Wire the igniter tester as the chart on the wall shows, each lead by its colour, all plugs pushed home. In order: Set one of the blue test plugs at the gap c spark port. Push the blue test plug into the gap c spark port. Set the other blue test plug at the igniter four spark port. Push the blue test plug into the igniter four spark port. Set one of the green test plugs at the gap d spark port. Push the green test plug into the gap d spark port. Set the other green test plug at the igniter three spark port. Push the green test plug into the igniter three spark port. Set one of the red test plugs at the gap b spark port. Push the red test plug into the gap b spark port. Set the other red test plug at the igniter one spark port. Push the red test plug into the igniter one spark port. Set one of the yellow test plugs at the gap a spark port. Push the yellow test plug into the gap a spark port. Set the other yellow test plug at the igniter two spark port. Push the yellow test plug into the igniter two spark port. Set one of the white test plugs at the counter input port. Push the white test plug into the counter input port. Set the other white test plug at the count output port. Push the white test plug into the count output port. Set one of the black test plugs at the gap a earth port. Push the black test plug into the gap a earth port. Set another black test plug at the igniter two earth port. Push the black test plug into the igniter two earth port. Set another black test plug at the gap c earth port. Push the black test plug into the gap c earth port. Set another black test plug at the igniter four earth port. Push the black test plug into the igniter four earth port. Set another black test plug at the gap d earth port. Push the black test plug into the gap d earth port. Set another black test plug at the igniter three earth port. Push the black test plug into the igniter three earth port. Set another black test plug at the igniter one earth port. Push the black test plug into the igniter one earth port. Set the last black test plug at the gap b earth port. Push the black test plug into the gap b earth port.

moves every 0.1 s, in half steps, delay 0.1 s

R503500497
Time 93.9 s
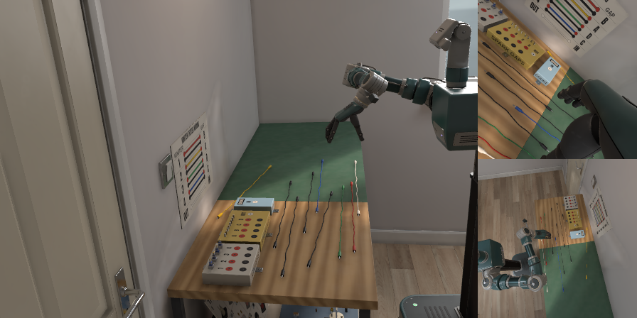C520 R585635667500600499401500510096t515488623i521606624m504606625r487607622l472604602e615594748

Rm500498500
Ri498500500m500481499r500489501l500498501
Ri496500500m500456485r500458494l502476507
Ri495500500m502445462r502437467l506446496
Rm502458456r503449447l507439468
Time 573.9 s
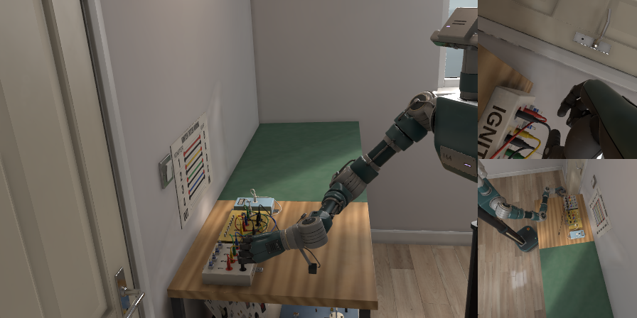C520 R488675554436536568427498432010t518529606i517565608m506543574r490540566l478539560e576656610

R530424467
R522452479
hold
R504498499
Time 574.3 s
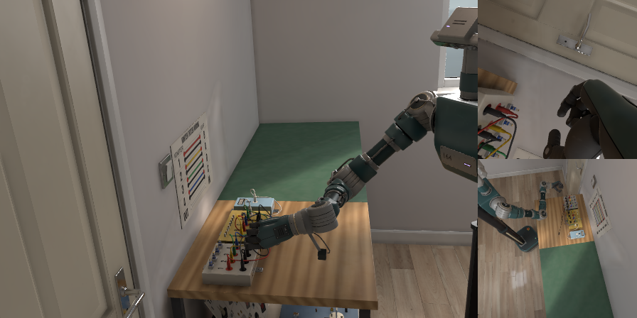C520 R492665549436536568427498432010t518529606i517565608m506543574r490540566l478539560e574654608

hold
hold
B498495500
B496485500
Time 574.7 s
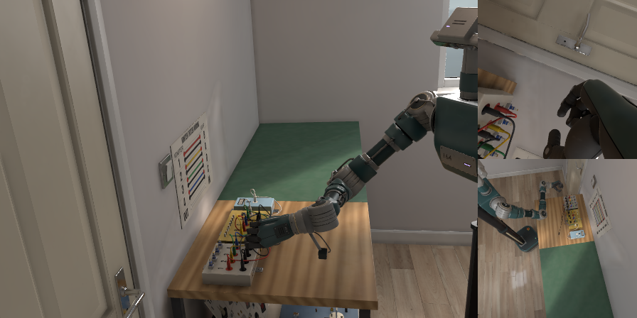C520 R492665549436536568427498432010t518529606i517565608m506543574r490540566l478539560e574654608

B492473500
B489464500
B487456500
B486451499
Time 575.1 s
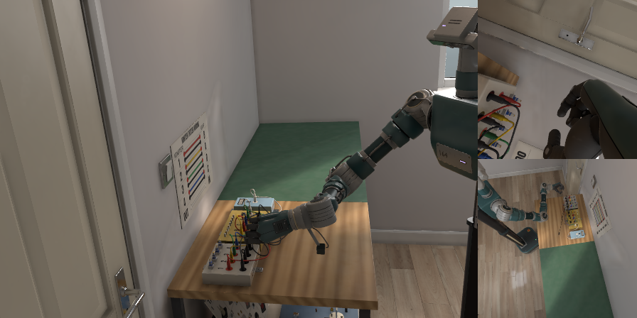C520 R492665564436536568426498432010t518529606i517565608m506543574r490540566l478539560e573654622

B485448499
B484448500
B485449500
B487454500
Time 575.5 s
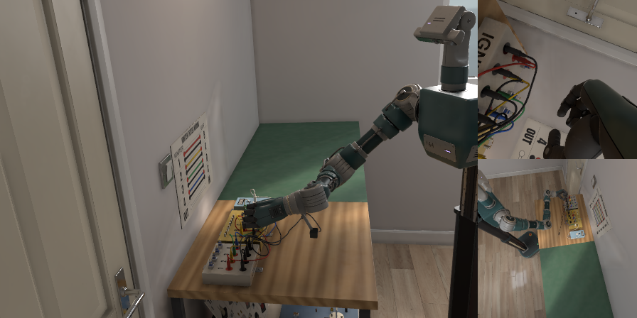C520 R490665587436536568427498432010t518529606i517565608m506543574r490540566l478539560e572654645

B489461500
B491469500
B493479500
B497490500
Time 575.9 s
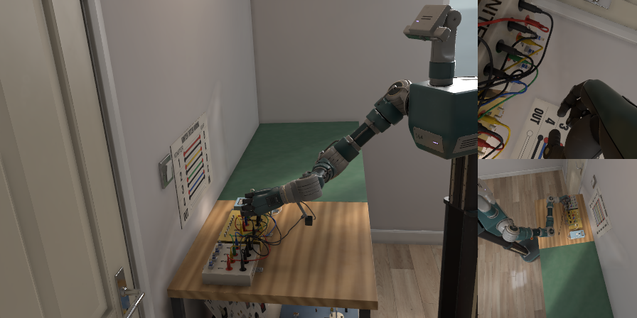C520 R490665601436536568427498432010t518529606i517565608m506543574r490540566l478539560e572654659

hold
hold
hold
hold
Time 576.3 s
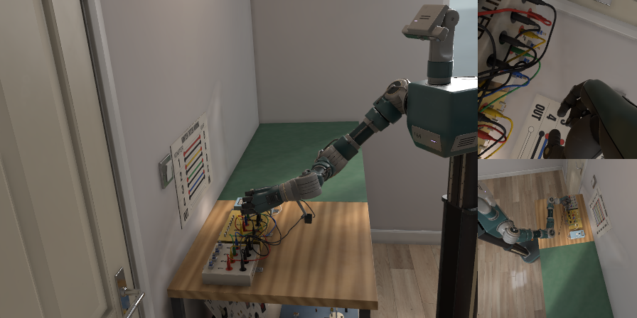C520 R490665601436536568427499432010t518529606i517565608m506543574r490540566l478539560e571654659

hold
hold
hold
hold
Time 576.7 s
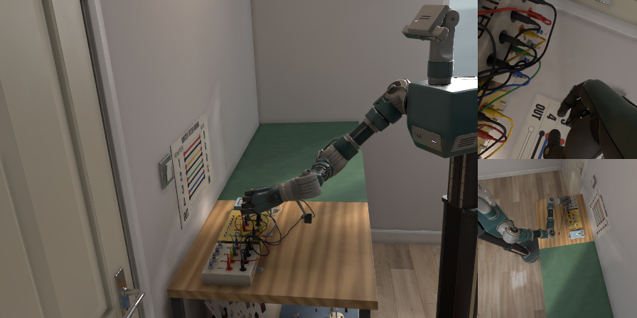C520 R490665602436536568426498432010t518529606i517565608m506543574r490540566l478539560e572654660

R516500513495490493500
R528502530491478486500
R536502540487470481500
R535502536486468480500
